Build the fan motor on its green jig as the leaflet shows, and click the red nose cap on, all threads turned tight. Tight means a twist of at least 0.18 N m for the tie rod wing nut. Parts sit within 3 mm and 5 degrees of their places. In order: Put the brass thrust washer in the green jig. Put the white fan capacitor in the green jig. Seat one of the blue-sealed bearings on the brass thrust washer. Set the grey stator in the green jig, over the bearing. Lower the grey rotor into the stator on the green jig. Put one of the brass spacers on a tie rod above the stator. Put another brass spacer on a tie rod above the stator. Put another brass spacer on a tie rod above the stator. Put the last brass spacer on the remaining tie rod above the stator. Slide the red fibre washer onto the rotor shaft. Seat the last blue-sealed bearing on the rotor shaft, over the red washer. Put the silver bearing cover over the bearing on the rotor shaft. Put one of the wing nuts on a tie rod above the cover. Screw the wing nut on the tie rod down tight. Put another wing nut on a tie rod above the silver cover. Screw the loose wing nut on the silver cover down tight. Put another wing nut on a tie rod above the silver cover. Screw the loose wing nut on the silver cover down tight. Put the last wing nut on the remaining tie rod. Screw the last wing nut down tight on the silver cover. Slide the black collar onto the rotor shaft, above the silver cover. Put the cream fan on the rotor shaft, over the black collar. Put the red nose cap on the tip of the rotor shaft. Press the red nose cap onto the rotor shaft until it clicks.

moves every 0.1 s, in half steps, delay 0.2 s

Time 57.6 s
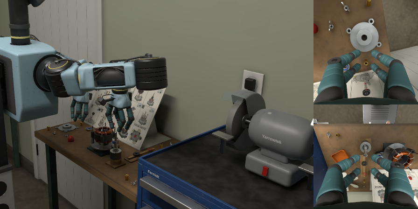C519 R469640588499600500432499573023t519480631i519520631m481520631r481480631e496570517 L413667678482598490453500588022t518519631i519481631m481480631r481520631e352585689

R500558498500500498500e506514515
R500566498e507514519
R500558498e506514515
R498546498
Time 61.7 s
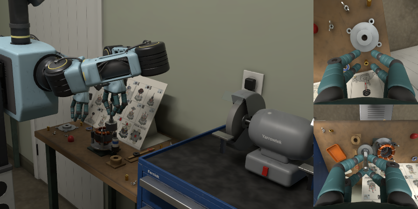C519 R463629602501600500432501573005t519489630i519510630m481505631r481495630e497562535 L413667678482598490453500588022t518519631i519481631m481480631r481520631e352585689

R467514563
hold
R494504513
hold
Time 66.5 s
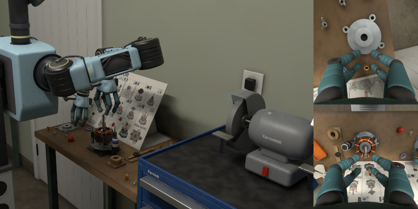C519 R454635620500600502432499573024t519480631i519520631m481520631r481480631e494564555 L413673678482598490454500589022t518519631i519481631m481480631r481520631e354587689

R541474401498476500500 Lt500496500i500505500m500504500r500495500
R548486384498472500500 Lt500496500i500505500m500504500r500495500
R553494375498470498500 Lt500496500r500495500
R553498373498470498500e497526351 Lt500497500i500503500m500504500
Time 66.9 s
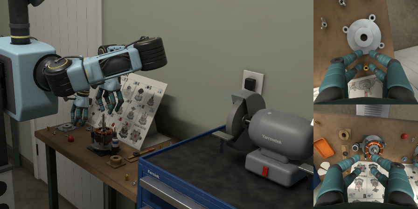C519 R459631609500600502425498566024t519480631i519520631m481520631r481481631e496562545 L413673678482598490454500589011t518514631i519487631m481485631r481514631e353587689

R555500373498470498500e482534345 Lt501500500m500501500r500498499
R557500377496470499500e469540349 Lt500498499i500505498m500505498r500494497
R562502382496468499500e455550355 L498496498t500495498i500509496m500509496r500490495
R569508385496468499500 L501474494r500490496
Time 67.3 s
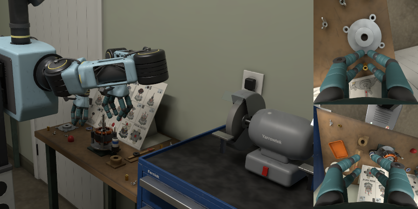C519 R468630589500600503415499553024t519480631i519520631m481520631r481481631e496566520 L413673678482598490454500589004t519511631i519490631m481487631r481512632e354587689

R571520391496470499500 L504448487500504500500
R565548402496474499500 L511422466500508500500t500501500i500500499m500504498r500495498e500468502
R551578416496478499500 L516406445500514500500i500499500m500503499r500496499e512458502
R524606440 L524398428500518500500
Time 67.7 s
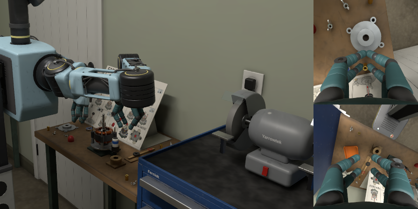C519 R479632571500600502407499537024t519480631i519520631m481520631r481481631e488575496 L414668677482598490455500589000t519508630i519495629m481487630r481510631e353586689

R502622459 L527398417500520500500t500499500i500502500m500506498r500494498
R482628474 L531406405500524500500t500497499i500505498m500509497r500490496
R473624480 L535422394498526502500
R476608485 L540446383498528502500r500491496
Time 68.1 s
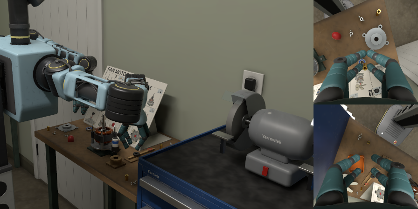C519 R484649562500600501405499530024t519480631i519520631m481520631r481481631e480582486 L418652665481598493463500593000t519509630i519494629m481487631r481510631e356580689

R484584490 L543466375498530500500t500501500i500499500m500504499r500496498
R493552495 L544484369498532500500e606490467
L544494367498532500500
R498508498 L542496369498532500500t500499500i500502500m500506498r500494498
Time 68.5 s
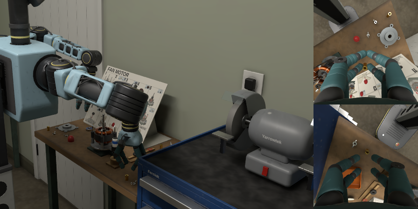C519 R481667560500600500405500530024t519480631i519520631m481520631r481481631e482584488 L426643644480598496481500598000t519509630i519494629m481487631r481510631e373576686

L541498373498530498500t500497499i500505498m500509496r500491496
L535500390498526498500
L526500413498520498500
L517500447498514498500t500501501i500499501m500503499r500496499
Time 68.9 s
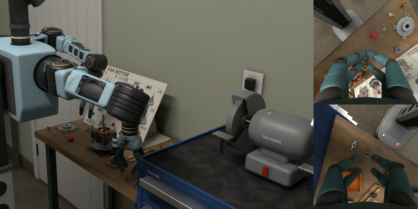C519 R481668559500600500405500530024t519480631i519520631m481520631r481481631e482584488 L432643626479598499497500600000t519509630i519495629m481487631r481510631e387576679

L506500473t500501500
Lm500504499
Lt500497498i500504498m500508497r500491496
Lm500509497
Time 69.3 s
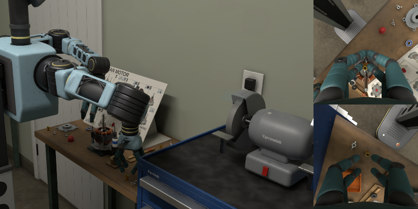C519 R481668559500600500405500530024t519480631i519520631m481520631r481481631e482584488 L435643617479598500504501600000t519510630i519494630m481487631r481511631e395577673

Lr500491496
Lt500500501i500499500m500505498r500495498
Lt500501501m500504499r500496499
L496500503
Lt500497499i500504498m500509497r500492497
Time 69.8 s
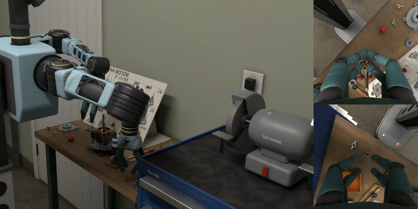C519 R481668559500600500405500530024t519480631i519520631m481520631r481481631e482584488 L435643617479598500505501600000t519509629i519495629m481487631r481510631e396577673

L496500503i500505498r500491496
Lm500509496
Lt500501500i500500501m500505498r500495498
Li500499500m500504498r500496498
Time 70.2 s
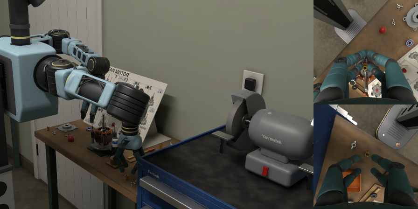C519 R481668559500600500405500530024t519480631i519520631m481520631r481481631e482584488 L435643617479598500505501600000t519508630i519495629m481487631r481510631e395577673

Li500499500
L496504503t500499500i500501499m500506498r500494498
L497510505502500500500t500496499i500505498m500509497r500491496
L497518505
L497520505
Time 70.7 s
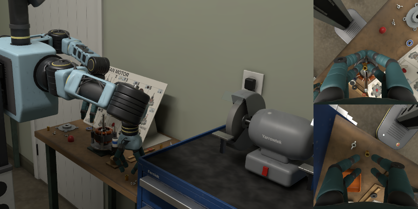C519 R481668559500600500405500530024t519480631i519520631m481520631r481481631e482584488 L435643617479598500505501600000t519509630i519494629m481487631r481510631e395577673

L496524503t500501500i500499501m500504499r500496499
L496528501i500499500e504506497
L496532501i500499500
L498536500500500500500t500499499i500502499m500506497r500494497
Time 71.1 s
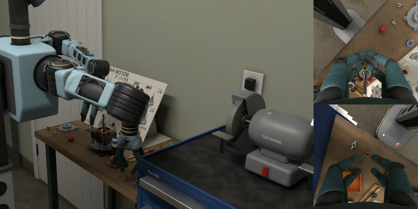C519 R481668559500600500405500530024t519480631i519520631m481520631r481481631e482584488 L435646618479598501505500600000t519508630i519495629m481487631r481510631e395578673

L498530500t500497499i500505498m500509497r500491496
L498520500t500497499
Lt500497499m500509497
Lt500501500i500499500m500504498r500496498
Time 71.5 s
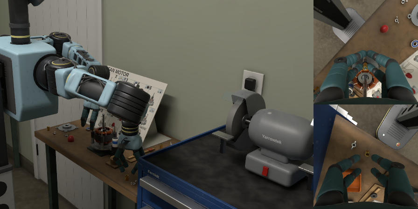C519 R481668559500600500405500530024t519480631i519520631m481520631r481481631e482583489 L435652618479598501505500600000t519509630i519495629m481487631r481510631e396580672

hold
hold
Lt500498500i500502500m500507498r500493498
R496506503 Lt500499500i500501500m500506498r500495498
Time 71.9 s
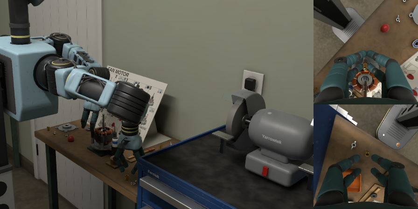C519 R481668559500600500405500530024t519480631i519520631m481520631r481481631e482583489 L435653618479598501504500600000t519509630i519494629m481487631r481510631e396581672

R492520503500498500500 L496496501t500503501i500495501m500501500r500500499
R490530503 Lt500508501i500489501m500496500r500506500
R492534503 L498496500t500509501i500488501m500495500r500508500
R496526501 L498490500i500491501m500495500r500508500
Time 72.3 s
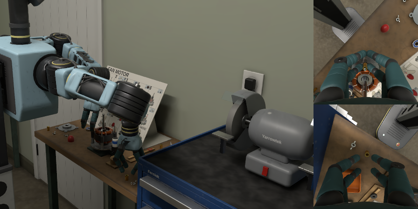C519 R480669560500600500404500530024t519480631i519520631m481520631r481481631e483583489 L435653618479598501504500600000t519509630i519494629m481487631r481511631e396581672

R496516501500500500500 L498478500i500495501r500505500
L498468500r500502500
L498464500
L496472501
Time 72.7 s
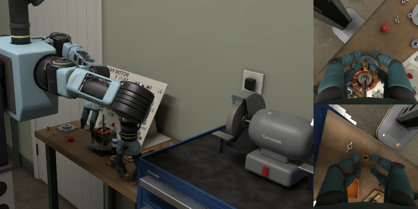C519 R480674560500600500404500529024t519480631i519520631m481520631r481481631e485584492 L435652618479598501504500600019t519518631i519483631m481482631r481519631e396580672

L496482499
hold
hold
hold
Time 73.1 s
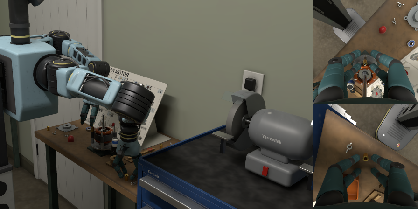C519 R480674560500600500404500529024t519480631i519520631m481520631r481481631e485584492 L435647618479598501504500600020t519518631i519482631m481481631r481519631e396578673

hold
hold
hold
R496498503
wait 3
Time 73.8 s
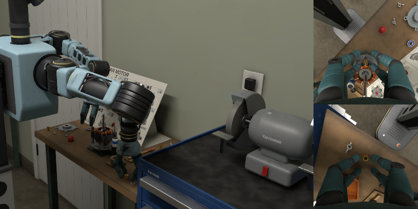C519 R480674560500600500404500529024t519480631i519520631m481520631r481481631e485584492 L435646618479598501504500600020t519518631i519482631m481481631r481519631e396578673

hold
Rt500505500i500495500m500494500r500505500 L480482517500484498500t500501500i500498500m500499500r500501500
L461466536499464496500
Rt500505500i500495500 L434460562501438494500
R496498501t500505500i500495500m500494500r500505500 L412468579503418492500e367472573
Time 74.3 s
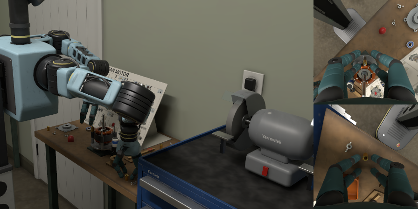C519 R480674560500600500404500529020t519482631i519518631m481518631r481483631e485584492 L434645619479598500500500600021t519519631i519481631m481481631r481519631e395578673

Rt500505500i500495500m500495500r500505500 L397480589505406489500
Rt500505500i500495500 L392488594505400489500
Rt500502499i500497499m500496499r500503499 L390494594507398491500
Rt500505497i500492496m500493496r500506497 L390498596507396493500
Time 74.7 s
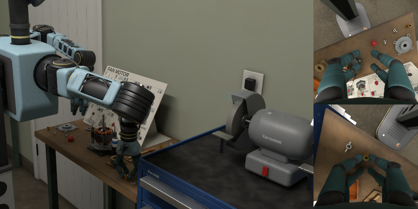C519 R479674560500600500404500529009t519488631i519513631m481511631r481488631e485584492 L421640632487599494457500590023t519519631i519480631m481480631r481520631e376574684

Rt500506497i500490496m500491496r500508497 L395500600509396495500
R498496500t500507498i500490496r500508497 L402500605510396497500
R498476500500502500500t500506498r500505498 L409504612512396498500
R499450504500504500500m500495498 L409514614512398498500
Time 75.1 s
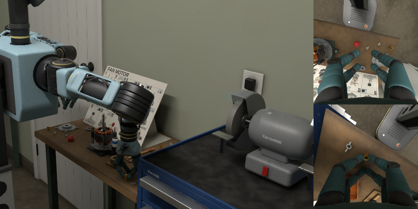C519 R479674560500600500404500529007t519489630i519512631m481506629r481493629e485584492 L404640647496600492415501552023t519519631i519480631m481480631r481520631e344575689

R496418517500512500500 L409542600512408500500
R492398529500520500500 L412574577510420503500
R490386546500530500500 L423604541508442503500
R490388560498540500500 L439620513507462503500
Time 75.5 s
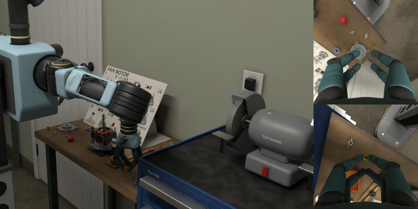C519 R479665562500600500405500533006t519489631i519512631m481506629r481493629e484584490 L390644665501600497400501500023t519519631i519480631m481480631r481520631e317580680

R483404581498554500500 L459612498504480501500
R476426598500566500500 L477592495
R470454613500578500500 L490558497
R467476624500584502500
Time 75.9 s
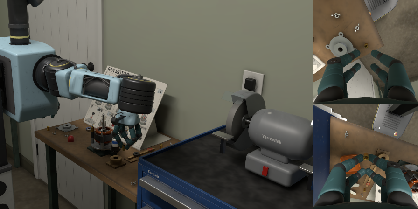C519 R477648572500600500416500554006t519489631i519512631m481506629r481493629e488580496 L381662668500600500402500478023t519519631i519480631m481480631r481520631e308583675

R466490628502588502500
R466496630502588502500
R466498630502588500500 L498500498
R467500624502584500500
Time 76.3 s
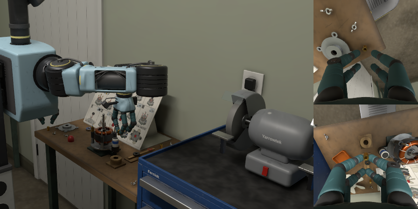C519 R472644595500600499455501589006t519489631i519512631m481506629r481493629e499575525 L380667668500600500402500478023t519519631i519480631m481480631r481520631e309584676

R473500607504572499500
R477500582504558499500
R487500550504536499500
hold
